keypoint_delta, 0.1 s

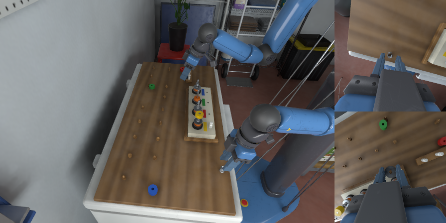R 95 513 800, -32 94 11, 33 0 95, 32. L 216 581 367, -23 97 -1, -2 0 100, 31. Base. Camera 654, 2 69 73, 100 -2 0

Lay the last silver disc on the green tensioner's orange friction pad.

R526494456503500503500500495 L500500500
